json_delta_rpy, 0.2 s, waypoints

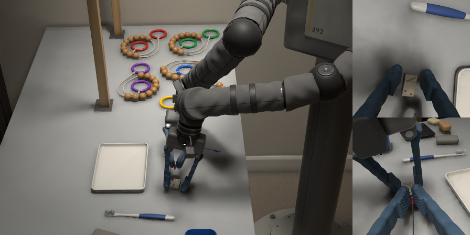R 559 -254 45, 86 38 -35, 42 -90 6, 3. L 613 -220 21, 28 -8 -96, 39 -90 19, 30. Camera 1578 447 1146, -66 -45 -61, -55 84 -3

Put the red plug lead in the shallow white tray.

{"right": {"position": {"x": 3.0, "y": -8.1, "z": 32.2}, "rotation": {"roll": -4.7, "pitch": -0.8, "yaw": 1.5}, "grip": 0.00}, "left": {"position": {"x": -1.2, "y": 6.0, "z": 16.5}, "rotation": {"roll": 0.1, "pitch": -0.7, "yaw": -1.2}}}
